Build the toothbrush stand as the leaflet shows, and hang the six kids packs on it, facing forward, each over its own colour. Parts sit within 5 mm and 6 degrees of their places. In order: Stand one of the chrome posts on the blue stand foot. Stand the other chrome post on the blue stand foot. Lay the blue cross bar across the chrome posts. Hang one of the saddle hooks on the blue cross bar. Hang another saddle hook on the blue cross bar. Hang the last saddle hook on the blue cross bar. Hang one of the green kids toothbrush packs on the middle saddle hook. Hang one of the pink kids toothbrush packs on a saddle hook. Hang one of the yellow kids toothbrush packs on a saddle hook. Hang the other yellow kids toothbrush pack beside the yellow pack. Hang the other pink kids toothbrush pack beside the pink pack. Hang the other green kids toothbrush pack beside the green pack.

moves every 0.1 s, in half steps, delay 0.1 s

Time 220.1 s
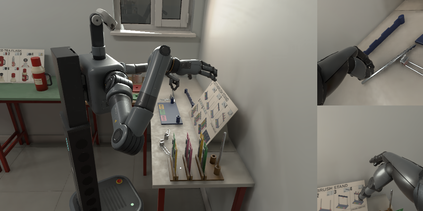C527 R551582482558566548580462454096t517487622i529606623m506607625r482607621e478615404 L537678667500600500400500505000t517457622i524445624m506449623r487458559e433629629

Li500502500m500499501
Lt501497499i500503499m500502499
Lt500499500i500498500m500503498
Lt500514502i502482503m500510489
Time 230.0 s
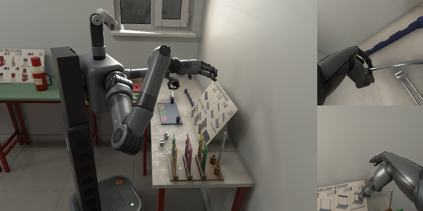C527 R551582482558566548580462454096t517487622i529606623m506607625r482607621e478615404 L536677661506600501404506471000t516467607i525446610m506455564r486458557e424637627

L500446500
L500432500
L500432498
L500434494508502500500
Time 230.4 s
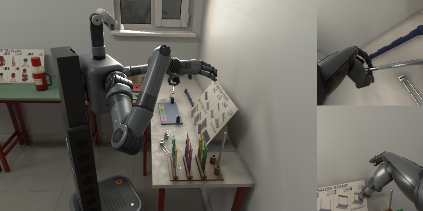C527 R551582482558566548580462454096t517487622i529606623m506607625r482607621e478615404 L536666661506600502404506471000t516467607i525446610m506455564r486458557e424634629

L501442486518506501500
L499460480528510501500
L497478478534514499500
L497488476536514499500
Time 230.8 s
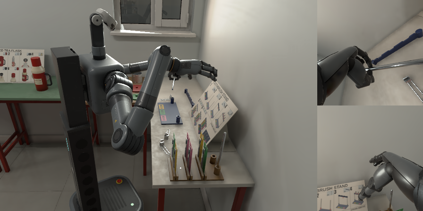C527 R551582482558566548580462454096t517487622i529606623m506607625r482607621e478615404 L536655658506598517403510478000t516467607i525446610m506455564r486458557e423632631

L497488476534512499500
L497488474536512497500
L497490474536512495500
L497488474534512493500
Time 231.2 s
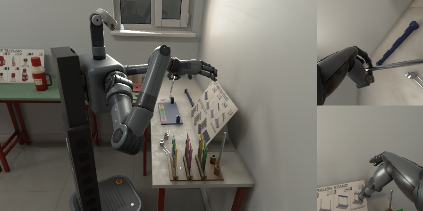C527 R551582482558566548580462454096t517487622i529606623m506607625r482607621e478615404 L535653653511590543402516491000t516467607i525446610m506455564r486458557e419633631

L495488474534510493500
L495488476536508491500
L495490474536510491500
L497488474534510489500
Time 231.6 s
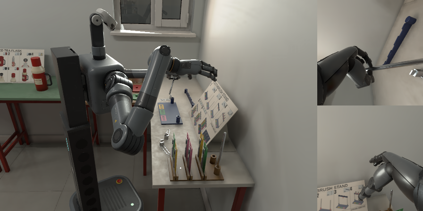C527 R551582482558566548580462454096t517487622i529606623m506607625r482607621e478615404 L535649648520574564403524503000t516467607i525446610m506455564r486458557e415636630

L497488474535508487500
L495488472535508487500t503494498i500506496
L495486472535506487500
L495486470535506485500
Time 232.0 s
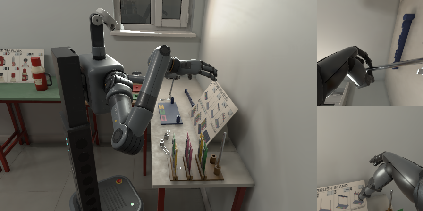C527 R551582482558566548580462454096t517487622i529606623m506607625r482607621e478615404 L534646643530553579406530516000t517467607i525446609m506455564r486458557e410639628

L495484466535506483500e484514489
L494478458533506481500
L494470452531506481500
L494464442527504483500
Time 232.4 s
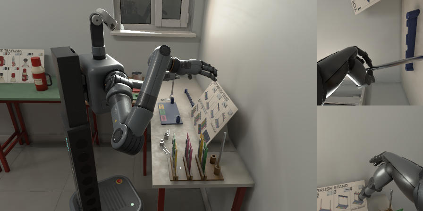C527 R551582482558566548580462454096t517487622i529606623m506607625r482607621e478615404 L533641635539527588411536528000t518467607i525446609m506455564r486458557e408643625

L492460436523502485500
L494478446514502491500
L495502464506500496500
L497520484502500498500
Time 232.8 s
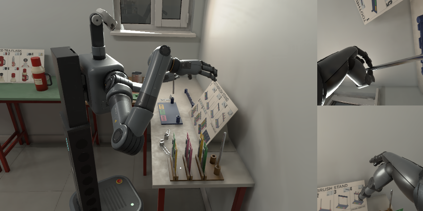C527 R551582482558566548580462454096t517487622i529606623m506607625r482607621e478615404 L531634623542511590415540535000t518467607i525446609m506455564r486458557e408646622

L498530496
L500522500
hold
hold
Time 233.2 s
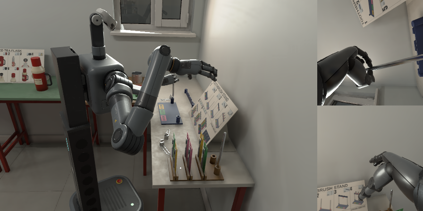C527 R551582482558566548580462454096t517487622i529606623m506607625r482607621e478615404 L531639622542511590415540535000t518467607i525446609m506455564r486458557e408648621

hold
L500502496506500504500
L502506494512500506500
L502510494510500506500
L500512496506500504500
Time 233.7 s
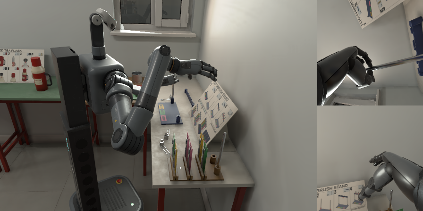C527 R551582482558566548580462454096t517487622i529606623m506607625r482607621e478615404 L531639621542508591414537536000t518467607i525446609m506455564r486458557e408648621

L500508498e502496504
hold
hold
hold
